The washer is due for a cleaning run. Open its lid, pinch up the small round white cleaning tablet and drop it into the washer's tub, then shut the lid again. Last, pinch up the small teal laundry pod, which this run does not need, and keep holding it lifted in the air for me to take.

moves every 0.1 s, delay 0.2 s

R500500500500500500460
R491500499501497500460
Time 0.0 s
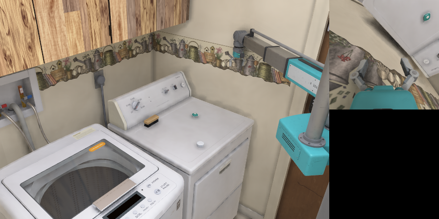C529 R618667718500600500401500489070e624618694

R476500496503493501460
R462499493505488501460
R452499491507485501460
R448499489507483501460
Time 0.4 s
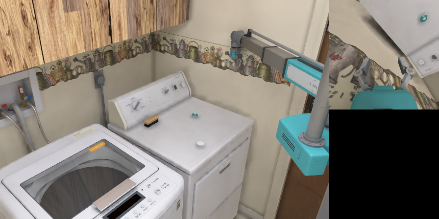C529 R611667717499600503402500482057e620618692

R448499486507483501460
R448498484507483501466
R449498482506483501500
R449498480506483501500
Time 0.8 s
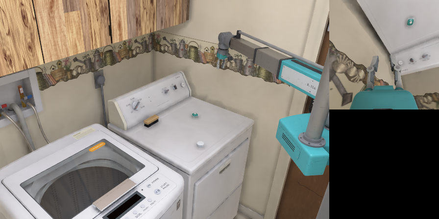C529 R589667711496599513410502457020e602618683

R450498479506483501500
R451498477506483501500
R452498475505483500500
R453498473505483499500
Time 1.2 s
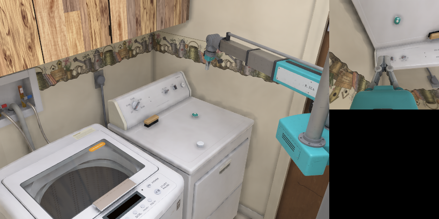C529 R567666702491598520424506436000e585618672

R454498472506483500500
R454497470505483500500
R455497469505483499500
R456498467505483499500
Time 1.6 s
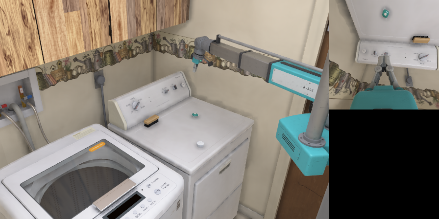C529 R546665690485596525443512419000e569618658

R458498466505483499500
R460498464505483498500
R460498463506482498500
R461498461506482498500
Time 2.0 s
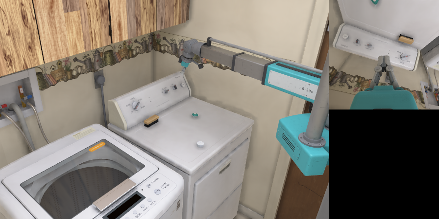C529 R528664675481594528466520408000e555618644

R463498460505483498500
R465497460505483497500
R466497458505483497500
R467498457506483497500
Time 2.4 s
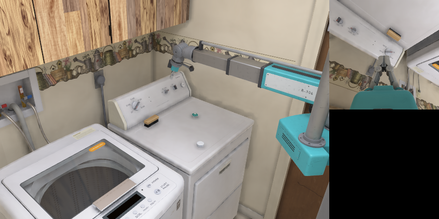C529 R511663657476592530492529405000e542618627

R468498456506482497500
R470498455506482497500
R471498455506482496500
R473498454506483496500
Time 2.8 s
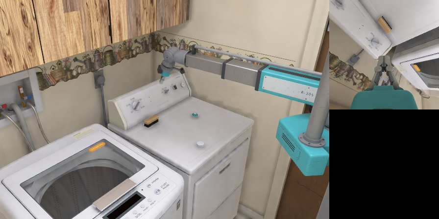C529 R497662638473591532518538409000e531618609

R475498454506483496500
R477498454506483496500
R478498453506483496500
R480498453507483496500
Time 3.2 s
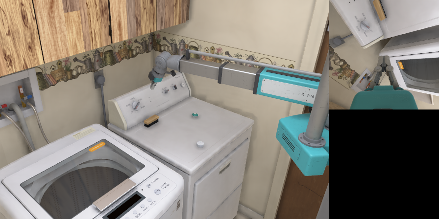C529 R486662618470589534544544422000e523618591

R481498454507483495500
R483498454507483495500
R484498454507483495500
R486497453507484496500
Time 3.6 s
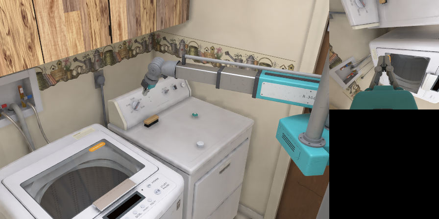C529 R477661597467588535565548441000e517618572

R487497454508484496500
R489497455508484495500
R490498455509483495500
R491497455509484495500
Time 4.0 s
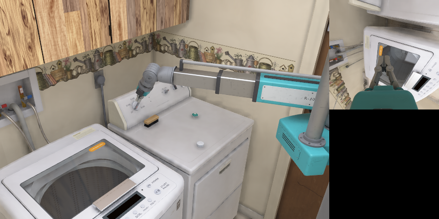C529 R472660576464586537580549465000e513618553

R492497456509484496500
R493497457509484496500
R494496457509484495500
R495496456510485495500
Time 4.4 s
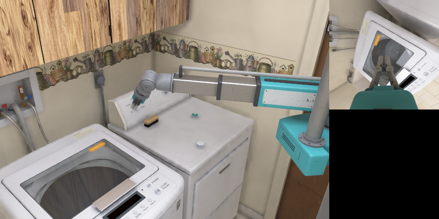C529 R468659557460583539589546493000e512618535

R497496457510485496500
R498495459510485496500
R498494459511485496500
R499495459511485496500
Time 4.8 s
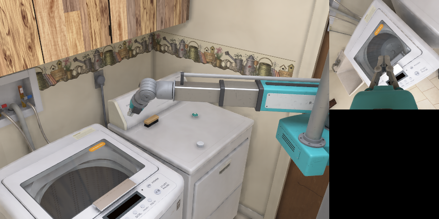C529 R467657540457580542590540517000e512618517

R500495460511485496500
R501494461512486496500
R501493461512486496500
R501493461512486497500
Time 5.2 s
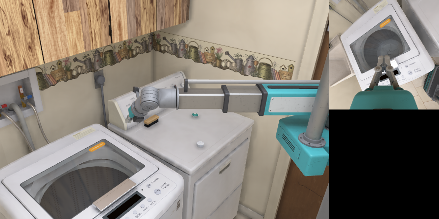C529 R467655522452575545586529543000e515618500

R502492462512486497500
R503492464512487497500
R503492465512488497500
R503493470510489498500
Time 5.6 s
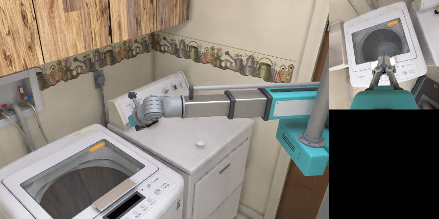C529 R468652503445568548574513566000e519618484

R503494478508491499500
R502496487505495499500
hold
hold
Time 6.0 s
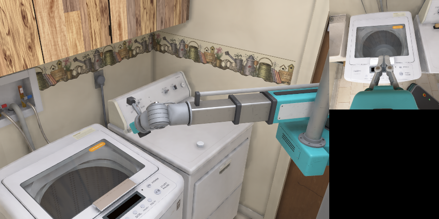C529 R470649491439562549563501577000e523618473

hold
hold
R500500500
R500503500e500503500
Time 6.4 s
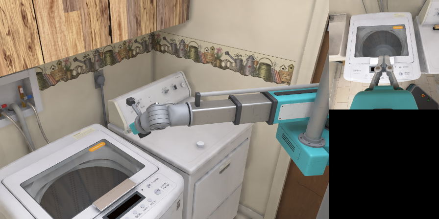C529 R470649491439562549563500578000e524618471

R500508500e501508500
R500512500e501512500
R500515500e501516500
R500519500e501519500
R500522500e500521501
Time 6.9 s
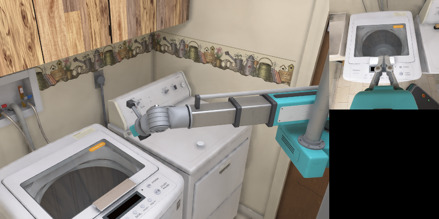C529 R470651491439562549563500578000e523621471

R500525500e500522501
R500528500e499522502
R500527500e499522502
R500526500e500522501
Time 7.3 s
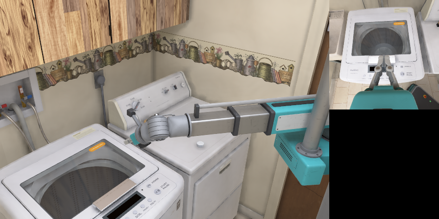C529 R469661491440563549563500578000e523630471

R501525500e501522501
R501526500e500522501
R500526500e500522501
R499526500e500522501
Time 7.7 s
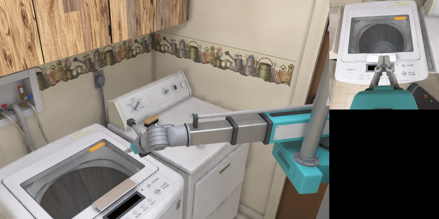C529 R470672491440564549563500578000e523640472

R500525500e500522501
R500525500e500522501
R500525500e500522501
R500526500e500522501
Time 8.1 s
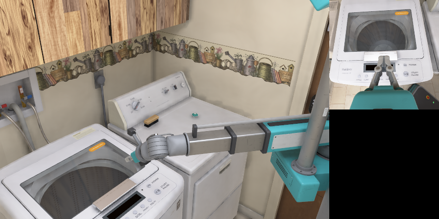C529 R470682491440564549563500578000e523650472

R500526500e500522501
R500526500e500522501
R500526500e500522501
R501526500e501522501
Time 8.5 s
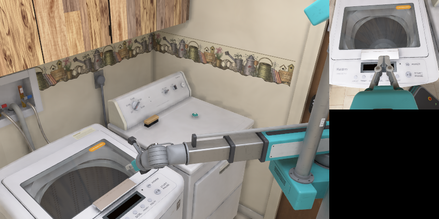C529 R469692491440564548563500578000e523660472

R501525500e501522501
R500525500e500522500
R500526500e499522501
R500525500e500522501
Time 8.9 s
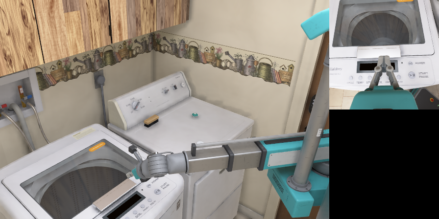C529 R470702491440564548563500578000e523670472

R500525500e500522500
R500526500e500522501
R500525500e500522501
R500525501e500522501
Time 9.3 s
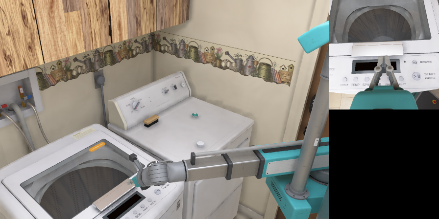C529 R470712491440564549563500578000e523680472

R500525500e500522500
R500524500e500522500
R500522500e501522500
R500518500e502521499
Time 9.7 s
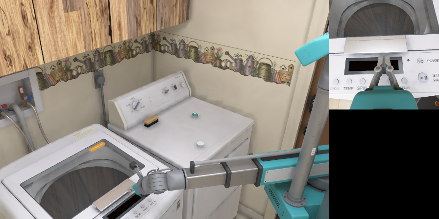C529 R470721491440564549563500578000e523690472

R500513500e501515499
R500508500e501509500
R500504500e501504500
hold
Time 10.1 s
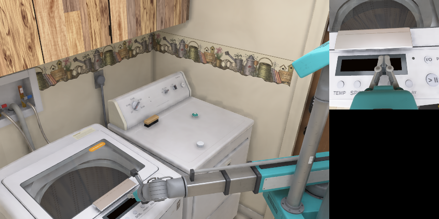C529 R469729491439562549563500578000e523699471

hold
hold
R502503508499500498500
R503506515497500496500
R503508517496501496500
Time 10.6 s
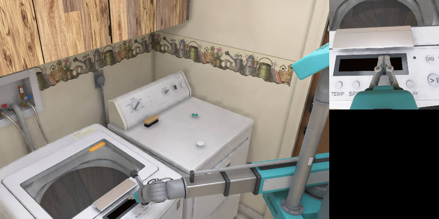C529 R469730491439562549563500578000e523700471

R503507515496501496500
R499506512497501497500
R495504508498500498500
R494502505499500499500
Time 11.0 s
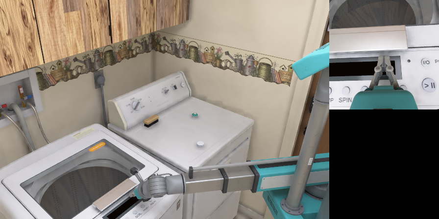C529 R471733497444568547564500577000e523700478

R495500504
R496497504502500501500
R497495503503500503500
R497491502505500506500
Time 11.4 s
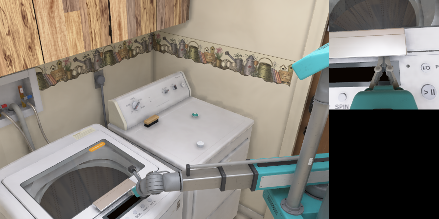C529 R469734500445570545564500577000e520700481

R497487503506500508500
R496484503508500509500
R496480504509500510500
R496476504510500512500
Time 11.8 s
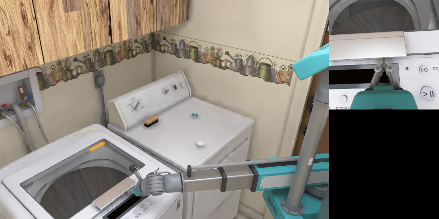C529 R468732500441565549564500577000e522700479

R496473504511500513500
R496471504512500514500
R495471504512500514500
R495470504512500514500
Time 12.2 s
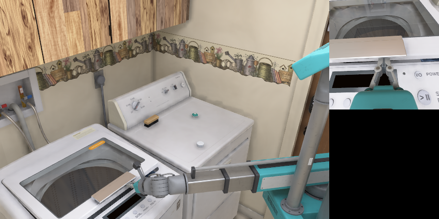C529 R467722501431545557564500577000e525700477

R495469505512500514500
R495468505513500514500
R495468505513500514500
R494468506512500514500
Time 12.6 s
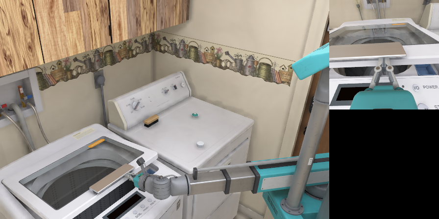C529 R466710502425520563564500577000e527700476

R492468507512500514500
R491468508513500514500
R490468509513500515500
R489469510512500514500
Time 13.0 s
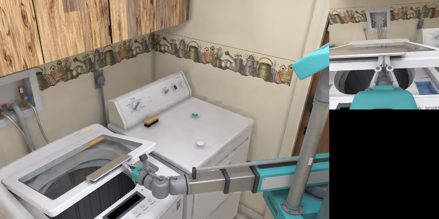C529 R463697504423493564564500577000e525700477

R488470511512500514500
R487471512512500514500
R488472511512500514500
R488472511512500514500
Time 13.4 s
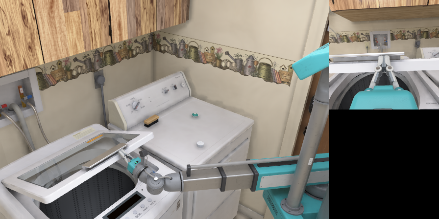C529 R460684507427466560564500577000e520700481

R488473511512500514500
R488474511511500514500
R489476510511500513500
R489478510511500513500
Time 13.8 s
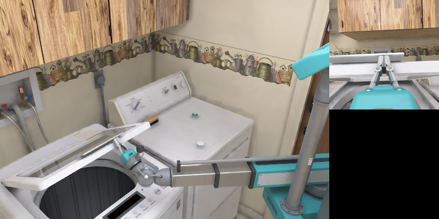C529 R454672511437442552564500577000e510700488

R489480510511500513500
R491485508509500511500
R495490505507500508500
R504500498500500500500
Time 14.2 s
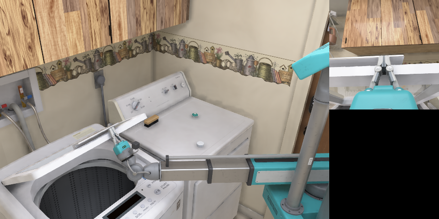C529 R450662515451423541564500577000e498700496

R513510491493500492500
R517515489490500488500
R514518492490500488500
R507520499490500488500
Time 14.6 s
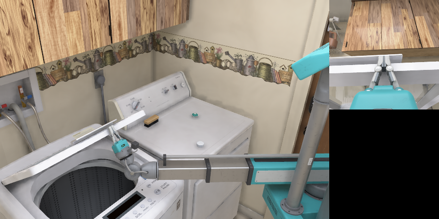C529 R451662515451422540564500577000e499700496

R501519506491500489500
R494514514493500492500
R487508521496501496500
R481496526502502503500
